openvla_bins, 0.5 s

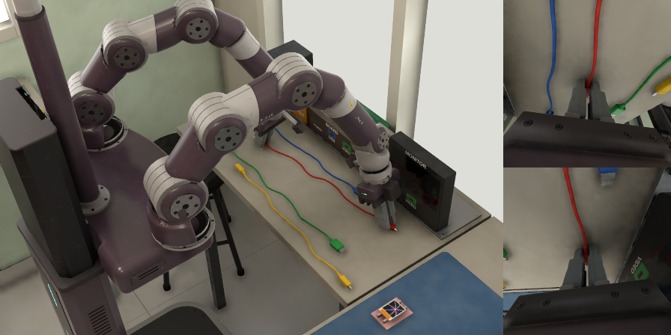R 309 122 1663, 26 83 50, 72 -51 47, 11. L 28 -74 1905, -15 55 82, -71 51 -48, 11. Base. Camera 2051, -7 -73 -68

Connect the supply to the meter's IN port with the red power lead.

101 75 132 125 99 100 0 119 82 121 124 175 162 0 128 128 128
